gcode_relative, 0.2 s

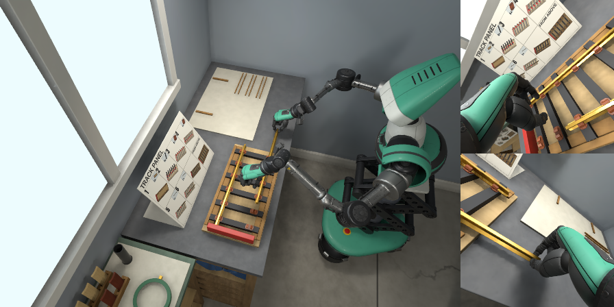R 622 7 854, 6 7 -100, 100 5 6, 0, tips 15 40 124, 16 56 125, 6 45 63, -10 43 56, -22 42 51. L 651 429 953, 0 21 -98, -100 -3 -1, 18, tips 15 -24 125, 15 -71 125, 6 -43 74, -10 -40 66, -21 -39 60. Base. Camera 503 1081 2046, 20 -57 -80, -94 -33 0

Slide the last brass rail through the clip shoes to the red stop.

T1 G91 G1 X0.0 Y8.0 Z-0.1 A0.7 B0.2 C0.0 S0.4
T2 G91 G1 X0.0 Y0.0 Z0.0 A0.0 B0.0 C0.0 S18.5
